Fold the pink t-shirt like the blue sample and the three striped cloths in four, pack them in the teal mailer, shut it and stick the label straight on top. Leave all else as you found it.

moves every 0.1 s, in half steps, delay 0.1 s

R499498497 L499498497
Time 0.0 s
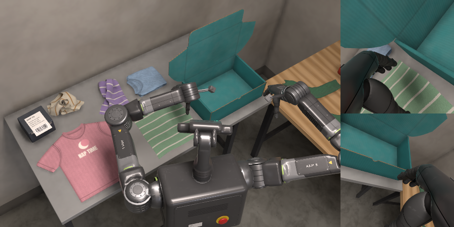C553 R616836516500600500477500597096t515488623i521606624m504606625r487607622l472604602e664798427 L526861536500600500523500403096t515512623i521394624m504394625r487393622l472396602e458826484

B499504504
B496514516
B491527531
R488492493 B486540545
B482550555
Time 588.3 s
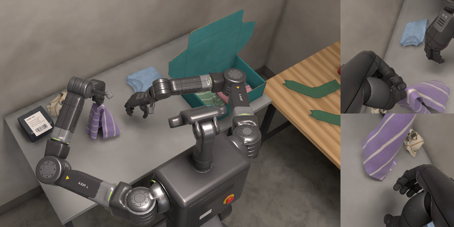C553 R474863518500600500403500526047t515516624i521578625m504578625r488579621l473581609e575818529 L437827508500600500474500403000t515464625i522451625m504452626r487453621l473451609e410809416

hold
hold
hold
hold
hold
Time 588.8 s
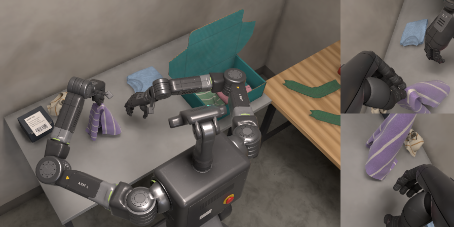C553 R474863518500600500403500526047t515516624i521578625m504578625r488579621l473581609e575818529 L437827508500600500474500403000t515464625i522451625m504452626r487453621l473451609e410809416

hold
hold
hold
hold
hold
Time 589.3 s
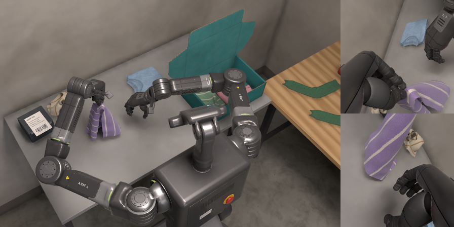C553 R474863518500600500403500526047t515516624i521578625m504578625r488579621l473581609e575818529 L437827508500600500474500403000t515464625i522451625m504452626r487453621l473451609e410809416

hold
hold
hold
hold
hold
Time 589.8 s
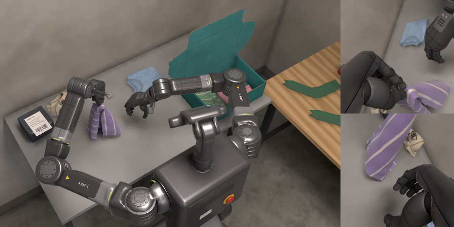C553 R474863518500600500403500526047t515516624i521578625m504578625r488579621l473581609e575818529 L437827508500600500474500403000t515464625i522451625m504452626r487453621l473451609e410809416

hold
hold
hold
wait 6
R501498498500502500500 L501498503
R502498496500504500500 L499500508500502500500
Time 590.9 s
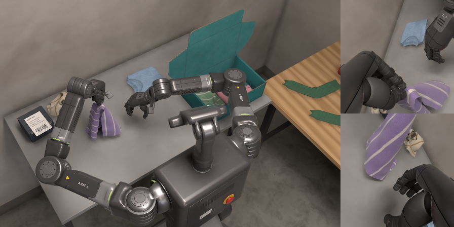C553 R474863518500600500403500526047t515516624i521578625m504578625r488579621l473581609e575818529 L437827508500600500474500403000t515464625i522451625m504452626r487453621l473451609e410809416

R501498492500508500500 L494502519500504500500
R503498488500514500500e496496500 L491506529500508500500
R504498484500520500500e491496501 L486512540500510500500
R502498484500522500500 L482518544500512500500
R499498480500524500500 L477526545500512500500
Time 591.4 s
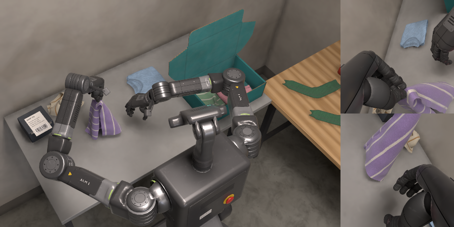C553 R474863516500600500408500538047t515516624i521578625m504578625r488579621l473581609e573818529 L434830516500600499468499405000t515464625i522451625m504452626r487453621l473451609e414810423

R498498480500526500500 L476532544502512501500
R494498478500528500500 L474542541502512501500
R493498480500528500500 L476548538502514501500
R491498479500528500500 L474550532500514500500
R490500481500528500500 L472548527500512500500
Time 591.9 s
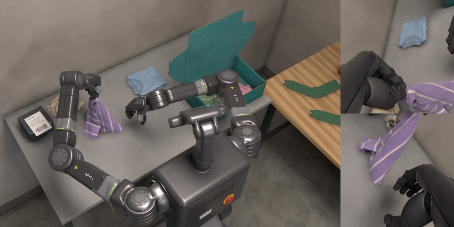C553 R472863511500600500419500558047t515516624i521578625m504578625r488579621l473581609e566820528 L428841526500600500457500410000t515464625i522451625m504452626r487453621l473451609e419813431

R489502480500528500500 L469550522502512501500
R488504482500530500500 L467552517502512501500
R487504484503530499500 L467554512502512501500
R485504485501530498500e453500487 L467552508499510502500
R483504484500530500500 L467550502499510502500
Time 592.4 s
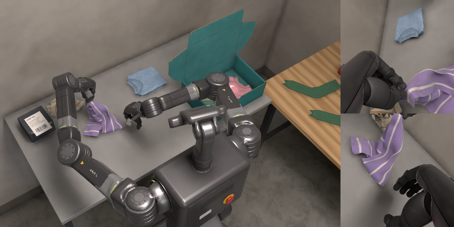C553 R468865507500600500438500578047t515516624i521578625m504578625r488579621l473581609e555821525 L419855531500600499448500415000t515464625i522451625m504452626r487453621l473451609e425816438

R485502485500530500500 L468546498500510500500
R486502486500526500500 L472540495502508501500
R487500488502522501500 L477530493502506501500
R492500493502514501500 L483520493
R496500494500508500500 L491512494499502502500
